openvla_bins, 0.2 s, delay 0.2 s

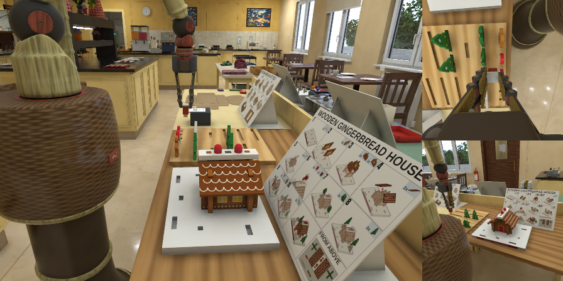R -101 -151 1072, -1 94 35, -100 1 -5, 24. Base. Camera 445, 1 -94 -35

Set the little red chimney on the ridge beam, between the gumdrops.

141 133 93 128 127 127 30 128 128 128
